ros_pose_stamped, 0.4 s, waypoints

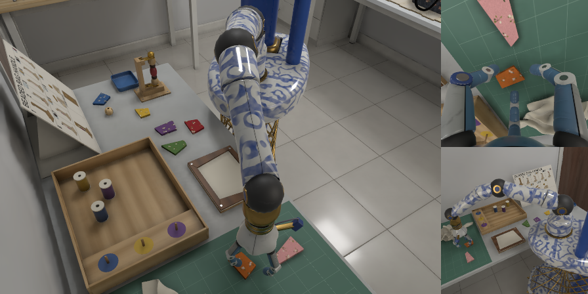R 655 167 50, 0 0 -100, 100 -2 0, 60, tips 0 -38 147, 33 19 147, -33 19 146. Base. Camera 1060 195 808, -69 -19 -70, -27 96 0
pose: {position: {x: 0.6553, y: 0.1671, z: 0.0501}, orientation: {x: -0.716, y: -0.699, z: 0.000, w: 0.003}}
gripper: {position: 0.0601}
thumb: {thumb_x: 0.0000, thumb_y: -0.0381, thumb_z: 0.1467}
index: {index_x: 0.0330, index_y: 0.0193, index_z: 0.1469}
middle: {middle_x: -0.0328, middle_y: 0.0189, middle_z: 0.1464}
base: {forward: 0.0000, left: 0.0000, turn_left: 0.000}

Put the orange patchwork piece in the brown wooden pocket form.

pose: {position: {x: 0.6558, y: 0.1450, z: 0.0276}, orientation: {x: -0.723, y: -0.691, z: 0.001, w: 0.003}}
gripper: {position: 0.0606}
thumb: {thumb_x: 0.0000, thumb_y: -0.0384, thumb_z: 0.1464}
index: {index_x: 0.0331, index_y: 0.0188, index_z: 0.1460}
middle: {middle_x: -0.0329, middle_y: 0.0189, middle_z: 0.1463}
